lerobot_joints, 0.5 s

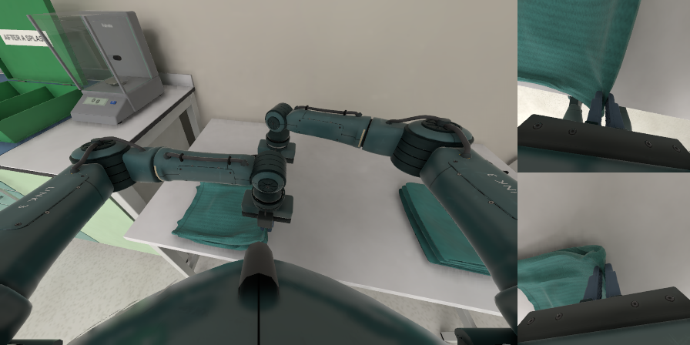R joints 84 16 -94 72 86 -83 68, 532 -54 100, 0 0 -100, -19 -98 0, 8. L joints 76 13 -91 110 76 -90 87, 333 -21 101, 0 -1 -100, -17 -98 1, 8. Torso joints 326. Base. Head 0 46. Camera 110 0 535, 70 0 -72, 0 -100 0
{"right_j1.pos": 83.7, "right_j2.pos": 15.7, "right_j3.pos": -93.7, "right_j4.pos": 72.2, "right_j5.pos": 85.8, "right_j6.pos": -82.7, "right_j7.pos": 67.7, "right_grip.pos": 7, "left_j1.pos": 76.5, "left_j2.pos": 13.3, "left_j3.pos": -90.8, "left_j4.pos": 110.0, "left_j5.pos": 76.1, "left_j6.pos": -90.4, "left_j7.pos": 86.7, "left_grip.pos": 7, "t1.pos": 325.9, "forward.pos": 0.0, "left.pos": 0.0, "turn_left.pos": 0.0, "pan.pos": 0.0, "tilt.pos": 45.8}

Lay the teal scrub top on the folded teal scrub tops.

{"right_j1.pos": 82.9, "right_j2.pos": 15.6, "right_j3.pos": -93.9, "right_j4.pos": 71.9, "right_j5.pos": 85.2, "right_j6.pos": -82.1, "right_j7.pos": 67.6, "right_grip.pos": 7, "left_j1.pos": 75.7, "left_j2.pos": 13.4, "left_j3.pos": -91.4, "left_j4.pos": 109.7, "left_j5.pos": 75.1, "left_j6.pos": -89.8, "left_j7.pos": 86.4, "left_grip.pos": 7, "t1.pos": 354.4, "forward.pos": 0.0, "left.pos": 0.3, "turn_left.pos": 0.0, "pan.pos": 0.0, "tilt.pos": 45.8}
